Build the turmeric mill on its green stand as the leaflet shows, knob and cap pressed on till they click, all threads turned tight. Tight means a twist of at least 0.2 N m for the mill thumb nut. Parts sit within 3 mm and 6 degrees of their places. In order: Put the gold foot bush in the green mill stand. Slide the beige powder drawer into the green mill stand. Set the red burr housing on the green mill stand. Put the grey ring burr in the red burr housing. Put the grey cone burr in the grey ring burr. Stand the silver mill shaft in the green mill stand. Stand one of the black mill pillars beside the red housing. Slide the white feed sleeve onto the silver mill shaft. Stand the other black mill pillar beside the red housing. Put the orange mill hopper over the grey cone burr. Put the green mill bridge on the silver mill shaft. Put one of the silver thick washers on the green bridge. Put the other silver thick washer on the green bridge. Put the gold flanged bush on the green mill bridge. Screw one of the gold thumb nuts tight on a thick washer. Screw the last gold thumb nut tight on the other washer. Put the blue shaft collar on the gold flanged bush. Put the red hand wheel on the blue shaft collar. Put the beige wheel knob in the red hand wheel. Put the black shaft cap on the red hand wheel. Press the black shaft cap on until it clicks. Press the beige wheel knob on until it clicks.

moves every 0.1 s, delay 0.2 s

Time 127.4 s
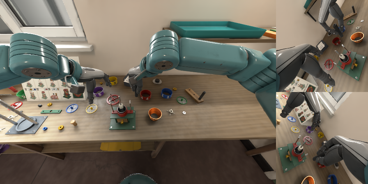C546 R494571323500600500449500586007t515534625i525555625m506556625e580532300 L456571318496600503461501408096t515509624i524397625m507397626e380539274 E500545

R490509499 L495518500498497497500
L499510500
L500504500
R500500500
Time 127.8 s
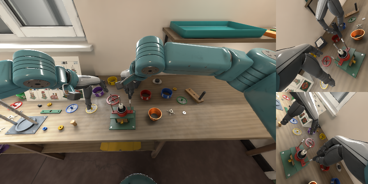C546 R489573322500600500449500586007t515534625i525555625m506556625e575533301 L454578318500600500464500407096t515509624i524399626m507397626e377543269 E500545

hold
hold
R500501500
R499503500
R499506500499500500500
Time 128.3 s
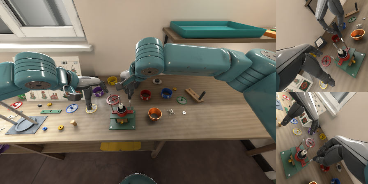C546 R489573322500600500449500586007t515534625i525555625m506556625e575533301 L454579318500600500464500407096t515509624i524399626m507397626e377543269 E500545

R499506500
R500506500499500500500
R500506500499500500500
R500506500
